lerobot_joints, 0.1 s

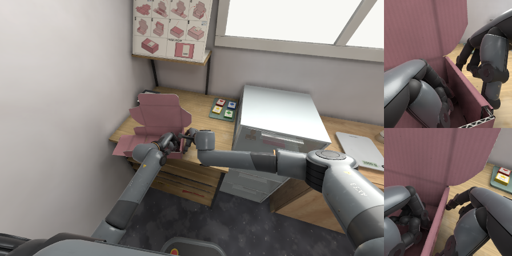R joints 59 31 -88 93 19 -48 113, 572 100 781, -1 42 -91, 100 -2 -2, 63, tips 16 -9 122, 28 97 125, 6 44 75, -13 40 67. L joints -6 12 -15 107 21 -39 26, 567 140 764, 27 -51 -82, -96 -10 -25, 0, tips 24 -43 81, 23 -47 124, 6 -44 75, -13 -40 67. Torso joints 622. Base. Camera 128 10 1376, 68 9 -73, 13 -99 0
{"right_j1.pos": 59.0, "right_j2.pos": 31.2, "right_j3.pos": -87.8, "right_j4.pos": 92.8, "right_j5.pos": 19.0, "right_j6.pos": -48.2, "right_j7.pos": 112.7, "right_grip.pos": 66, "right_thumb_x.pos": 15.8, "right_thumb_y.pos": -9.1, "right_thumb_z.pos": 122.1, "right_index_x.pos": 28.2, "right_index_y.pos": 97.5, "right_index_z.pos": 125.4, "right_middle_x.pos": 5.6, "right_middle_y.pos": 44.1, "right_middle_z.pos": 74.7, "right_ring_x.pos": -13.1, "right_ring_y.pos": 40.3, "right_ring_z.pos": 66.9, "left_j1.pos": -5.7, "left_j2.pos": 12.4, "left_j3.pos": -15.3, "left_j4.pos": 106.9, "left_j5.pos": 20.6, "left_j6.pos": -38.7, "left_j7.pos": 25.6, "left_grip.pos": 0, "left_thumb_x.pos": 23.6, "left_thumb_y.pos": -43.1, "left_thumb_z.pos": 80.8, "left_index_x.pos": 23.5, "left_index_y.pos": -46.8, "left_index_z.pos": 123.6, "left_middle_x.pos": 5.6, "left_middle_y.pos": -43.6, "left_middle_z.pos": 75.1, "left_ring_x.pos": -13.1, "left_ring_y.pos": -39.9, "left_ring_z.pos": 66.9, "t1.pos": 621.6, "forward.pos": 0.0, "left.pos": 0.0, "turn_left.pos": 0.0}

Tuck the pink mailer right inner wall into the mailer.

{"right_j1.pos": 59.1, "right_j2.pos": 30.2, "right_j3.pos": -87.6, "right_j4.pos": 92.8, "right_j5.pos": 18.7, "right_j6.pos": -47.8, "right_j7.pos": 113.2, "right_grip.pos": 63, "right_thumb_x.pos": 30.4, "right_thumb_y.pos": -9.9, "right_thumb_z.pos": 121.3, "right_index_x.pos": 28.2, "right_index_y.pos": 91.5, "right_index_z.pos": 126.3, "right_middle_x.pos": 5.6, "right_middle_y.pos": 44.2, "right_middle_z.pos": 74.7, "right_ring_x.pos": -12.9, "right_ring_y.pos": 40.0, "right_ring_z.pos": 67.3, "left_j1.pos": -5.6, "left_j2.pos": 12.4, "left_j3.pos": -15.9, "left_j4.pos": 107.1, "left_j5.pos": 22.0, "left_j6.pos": -37.9, "left_j7.pos": 25.4, "left_grip.pos": 0, "left_thumb_x.pos": 23.7, "left_thumb_y.pos": -43.9, "left_thumb_z.pos": 80.3, "left_index_x.pos": 24.5, "left_index_y.pos": -58.8, "left_index_z.pos": 126.7, "left_middle_x.pos": 5.6, "left_middle_y.pos": -43.6, "left_middle_z.pos": 75.0, "left_ring_x.pos": -13.0, "left_ring_y.pos": -39.9, "left_ring_z.pos": 66.8, "t1.pos": 621.5, "forward.pos": 0.0, "left.pos": 0.0, "turn_left.pos": 0.0}
